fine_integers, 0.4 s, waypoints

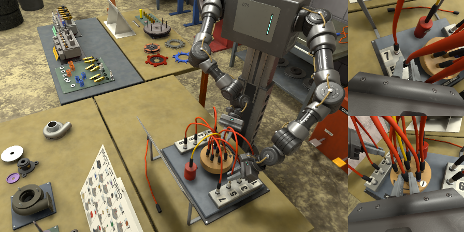R 542 154 960, 80 17 -57, 20 -98 -1, 15. L 678 278 939, 35 -53 -77, -84 -55 0, 15. Base. Camera 1336 498 1876, -57 -47 -68, -65 76 2
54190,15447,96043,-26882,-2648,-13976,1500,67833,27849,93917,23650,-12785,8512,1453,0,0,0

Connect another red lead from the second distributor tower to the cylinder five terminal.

54158,15473,93997,-26835,-2626,-14054,0,67801,27885,91890,23755,-12826,8471,0,12,0,-1
